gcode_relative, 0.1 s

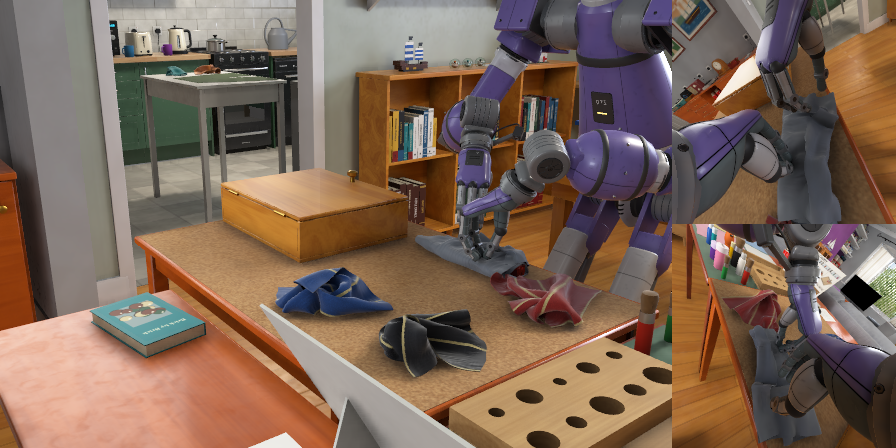R 419 1 846, 0 0 -100, 76 64 0, 31, tips 15 24 124, 21 70 126, 4 70 125, -13 71 122. L 487 88 816, 0 0 -100, -34 94 0, 0, tips 15 -40 124, 21 -54 124, 4 -54 125, -12 -50 122. Base. Camera 1370 905 1239, -53 -79 -30, -83 56 -1

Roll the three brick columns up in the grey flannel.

T1 G91 G1 X-1.2 Y2.1 Z-1.0 A0.0 B0.2 C2.2 S31.7
T2 G91 G1 X0.0 Y0.0 Z0.0 A0.0 B0.0 C0.0 S1.3
